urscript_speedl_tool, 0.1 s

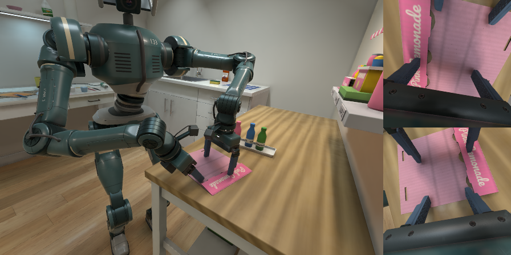R 23 333 458, 51 77 38, 60 0 -80, 74. L 115 329 516, -3 100 2, -59 -4 81, 110. Base. Camera 351, 3 37 93, 100 -7 0

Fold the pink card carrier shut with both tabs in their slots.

speedl(in_tool([0.031, 0.000, -0.043, 0.00, 0.00, 0.00]), a=5) # right
rq_move(83) # right
speedl(in_tool([0.000, 0.004, 0.006, 0.00, 0.00, 0.00]), a=5) # left
rq_move(0) # left
set_base([0.000, 0.000, 0.00])
